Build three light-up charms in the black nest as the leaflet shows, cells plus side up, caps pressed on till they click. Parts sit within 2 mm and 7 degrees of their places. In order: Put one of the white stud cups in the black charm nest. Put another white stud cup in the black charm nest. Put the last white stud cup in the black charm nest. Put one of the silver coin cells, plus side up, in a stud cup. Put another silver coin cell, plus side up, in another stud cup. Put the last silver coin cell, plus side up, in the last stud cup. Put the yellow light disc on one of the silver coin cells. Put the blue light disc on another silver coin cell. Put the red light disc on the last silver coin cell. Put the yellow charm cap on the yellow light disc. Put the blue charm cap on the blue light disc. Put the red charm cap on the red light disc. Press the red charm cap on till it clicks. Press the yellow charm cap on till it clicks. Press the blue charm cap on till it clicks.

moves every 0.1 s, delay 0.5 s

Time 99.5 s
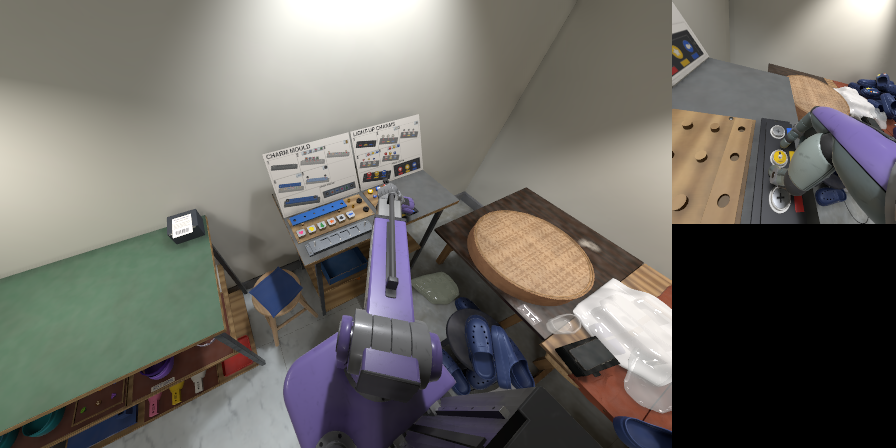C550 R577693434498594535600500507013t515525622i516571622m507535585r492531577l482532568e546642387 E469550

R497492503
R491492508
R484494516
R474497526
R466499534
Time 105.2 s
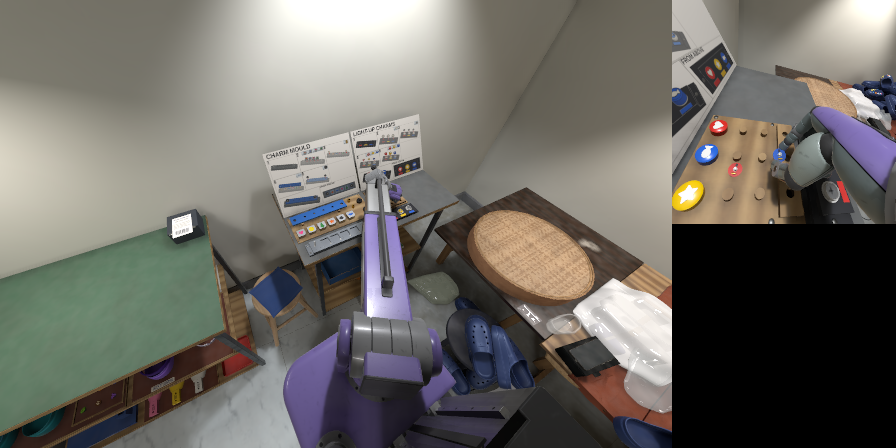C550 R568690451497594534600500507002t515533622i516565622m507534581r492530573l483532565e537640405 E469550

R511502493
R505501496
hold
R500500500
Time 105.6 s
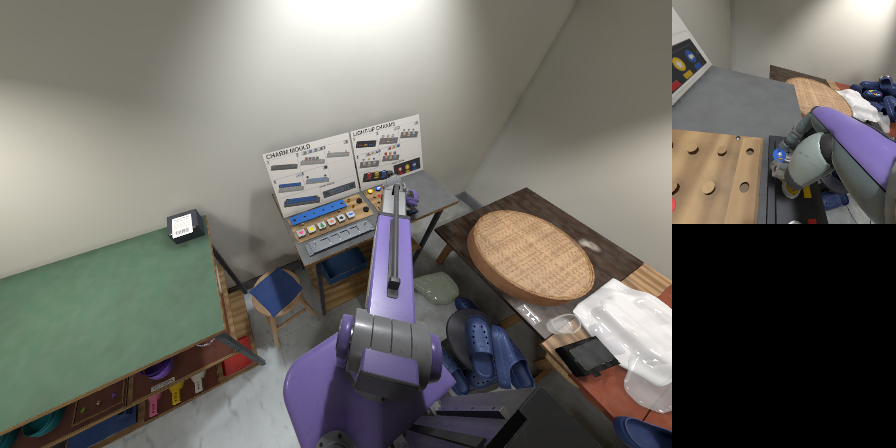C550 R584690442497594534600501507002t515533622i516565622m507534581r492530573l483532565e551640396 E469550

hold
hold
hold
R500501499
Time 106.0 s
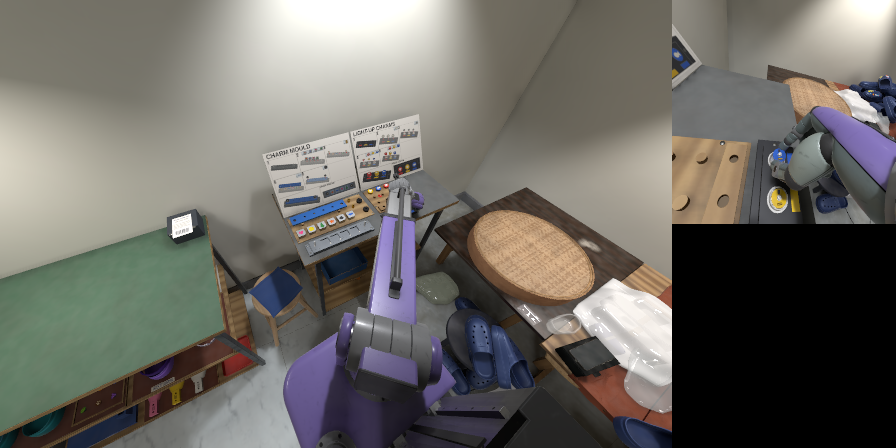C550 R588691439497594534600500507002t515533622i516565622m507534581r492530573l483532565e556641393 E469550

R500503499
R501504499
R501503499t501504499i500497500
R500502499
R500501500t501503499i500498500
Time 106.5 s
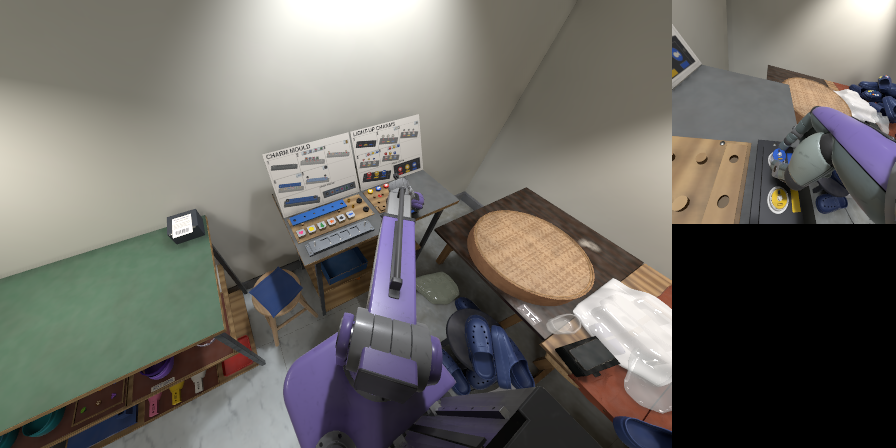C550 R588691439498594534600500507002t515533622i516565622m507534581r492530573l483532565e556641393 E469550

R500501500t500501500i500499500r500500499
R500500500t499499500i500500499r500500501
Ri500501500r499500500
Rt500499500r500500499
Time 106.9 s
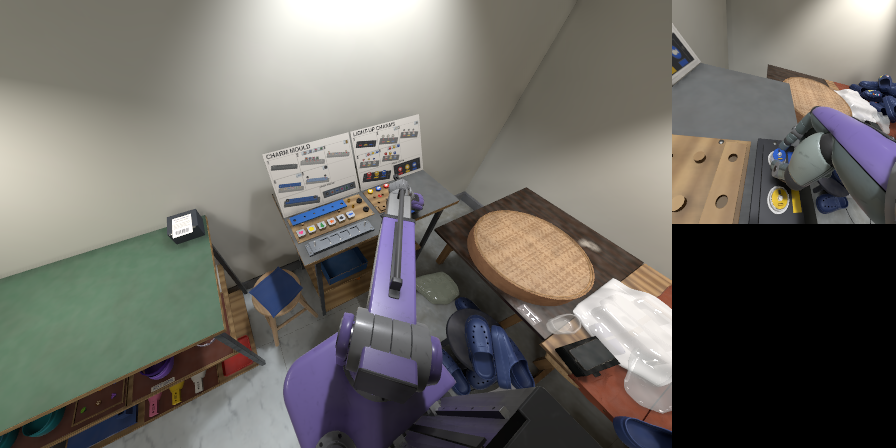C550 R589693439498594534600500507001t515533622i516565623m507534581r492530573l483532565e556642393 E469550

Rt500499500i500502500r500500499
Rt500497500i500503500
Rt500497500m500500501r500500501l500500501
Rt500494500i500504500m500501503r500500502l500500502
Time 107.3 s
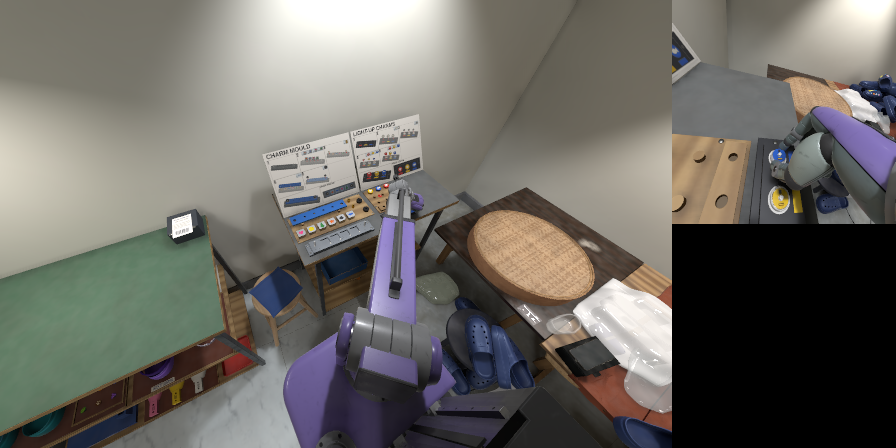C550 R589693439498594534600500507003t515532622i516565623m507534581r492530573l483532565e556643393 E469550

Rr499501503
Rm500501503r499501503l500501502
Rm500501503l500501502
Ri499500500m500501503l500501502
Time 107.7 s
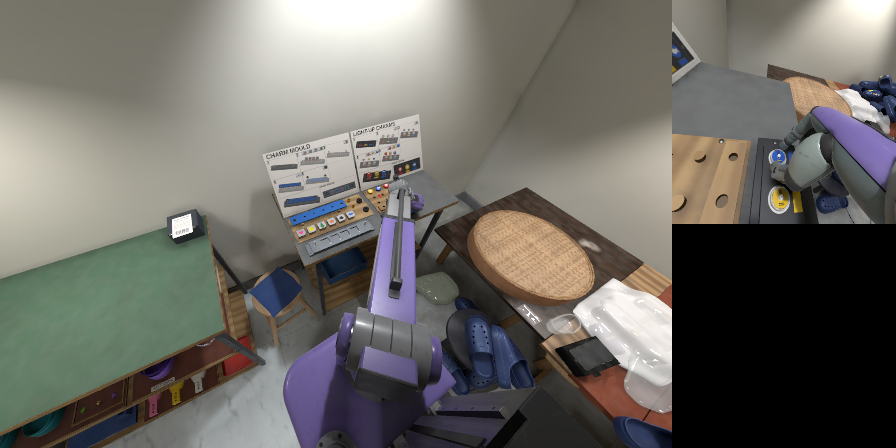C550 R589693439498594534600500507006t515530622i516568623m507534581r492530573l483532565e556642393 E469550

Rl500500502
hold
hold
R500496499l500500502
R500492499
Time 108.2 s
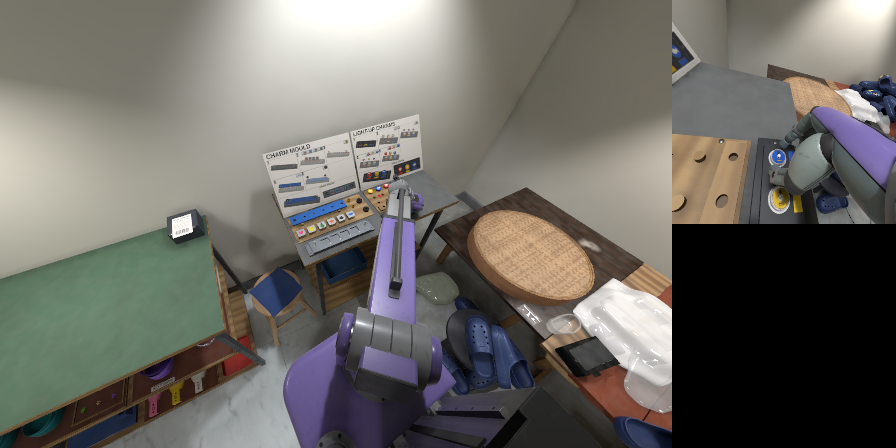C550 R589693439498594534600500507013t515525622i516571623m507535585r491531577l482532568e556642393 E469550

R500488499
R500486500
R500487500
R500489500
hold
R499497499
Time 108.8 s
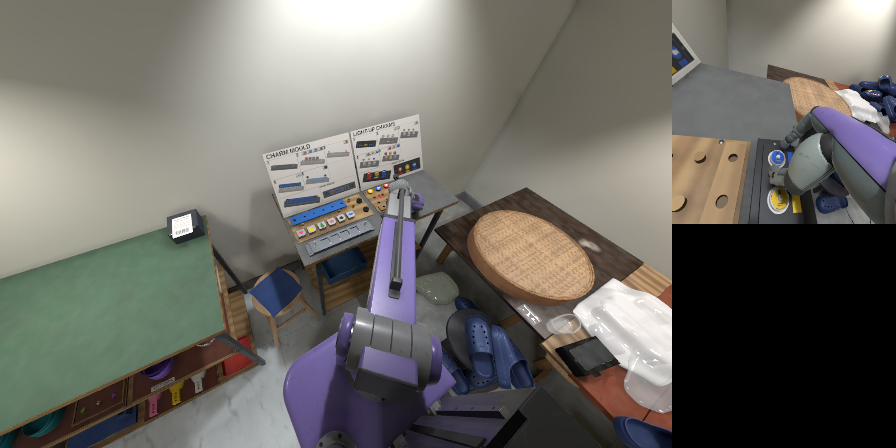C550 R589692439498594534600500507013t515525622i515571623m507536587r491531578l482532570e556641393 E469550

hold
hold
R500499500
Rt505501500i500504500m499501501
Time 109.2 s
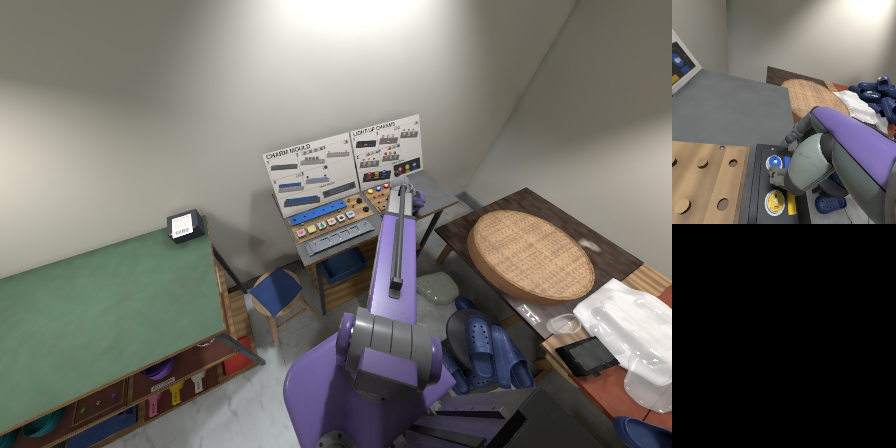C550 R589688439498594534600500507013t515525622i515571623m507536587r491531578l482532570e556638393 E469550

Rt528514498i500521499m499506513r500502504l500501502
Rt547534486i502546489m496548536r497523531l498506513
Rt547552470i506559475m497587528r491571538l486537532
Rt523561458i510548471m496598501r492595517l478573520
Rt495552460i509527478m502572477r495584490l478579497
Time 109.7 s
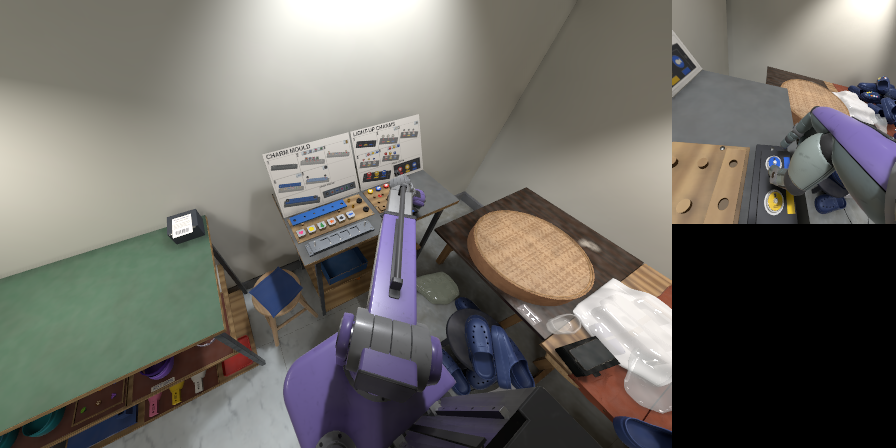C550 R588687439498594534600500507013t515525622i515571623m507536587r491531578l482532570e556637393 E469550

Rt486530478i507510489r499545480l489555481
Rt490510493i502499500m502511491r501514491l498518488
Rt497493506i495479518m500485512r500496503l502504495
Rt494478512i491447529m499438523r501464518l502485511
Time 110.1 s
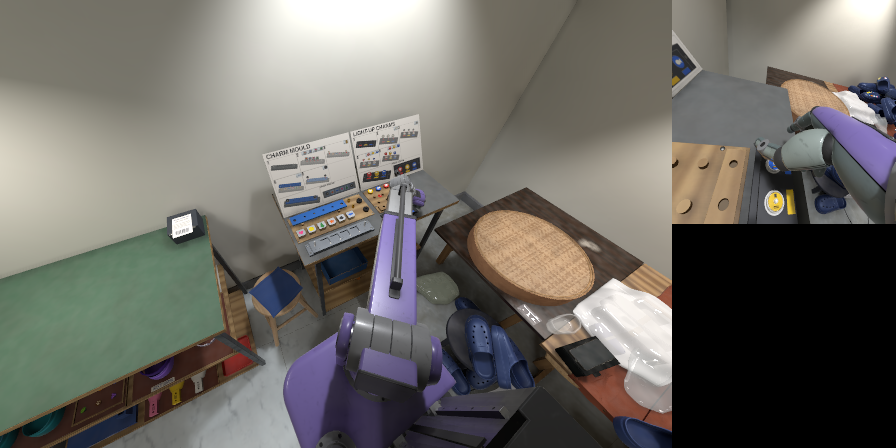C550 R588687439498594534600500507027t560553612i516613615m503576622r488553608l479540586e556637393 E469550

Rt483465512i492423523m500406504r505418506l509449515
Rt471456502i498429508m502411475r507409480l517424498
Rt471462496i501458498m503447469r507433462l517433477
Rt481476496r504471468l516463471
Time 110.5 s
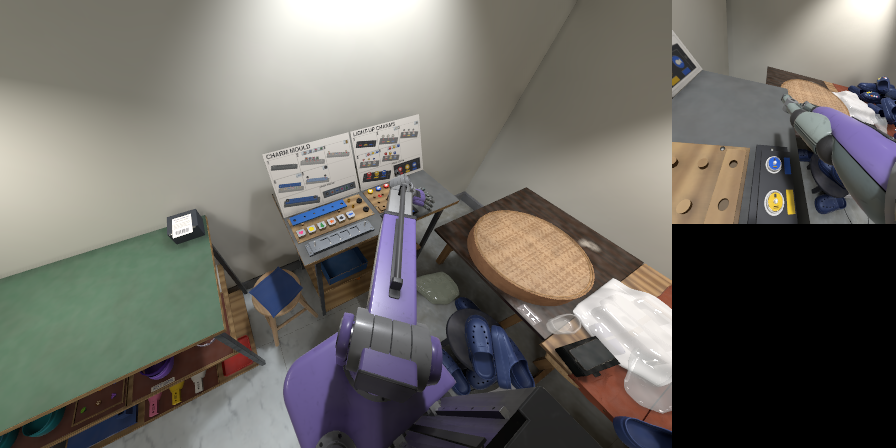C550 R588687439498594534600500507026t559602575i526639593m504647600r483635600l459617585e556637393 E469550

Rt491491495i500496499m501494492l509490483
Rt495498497m501497493r501498494l502497493
R498499501t498499498r500499497l501499497
R495499504t499499499
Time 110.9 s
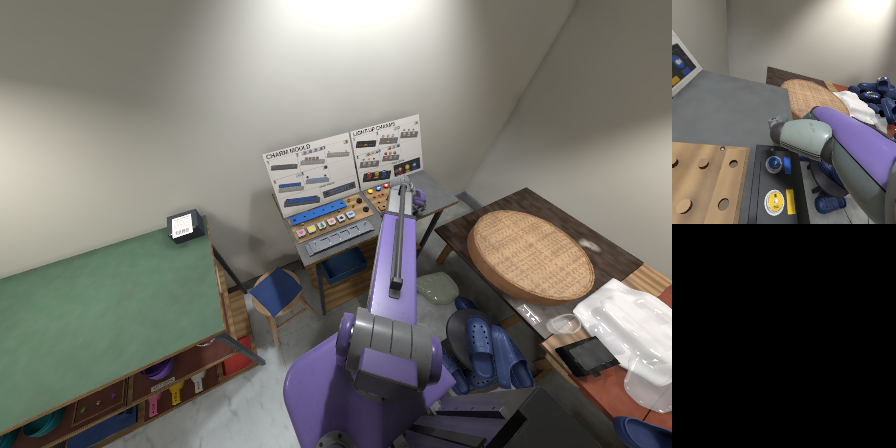C550 R588687439498594534600500507000t542571587i516567623m504558612r487561612l464569602e556637393 E469550

R488500509t499499498
R479500516t499499498l500500499
R470500523501500500500
R462499530t499500499
